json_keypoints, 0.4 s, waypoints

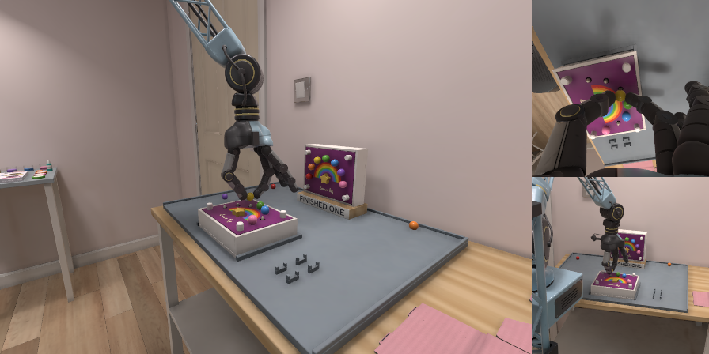R 731 39 106, 2 -1 -100, 100 -5 2, 15, tips 0 -20 176, 30 110 167, 0 18 178, -30 111 168. Camera 521 -548 280, 39 90 -22, 92 -40 -1
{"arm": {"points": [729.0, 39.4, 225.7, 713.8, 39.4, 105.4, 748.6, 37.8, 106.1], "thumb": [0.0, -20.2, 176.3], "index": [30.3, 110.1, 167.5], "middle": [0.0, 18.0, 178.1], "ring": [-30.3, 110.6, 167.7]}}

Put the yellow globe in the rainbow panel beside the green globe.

{"arm": {"points": [729.4, 38.9, 222.5, 721.8, 38.9, 102.4, 741.8, 38.0, 102.8], "thumb": [0.0, -15.7, 175.6], "index": [30.3, 110.2, 167.4], "middle": [0.0, 12.2, 176.0], "ring": [-30.3, 110.2, 168.0]}}
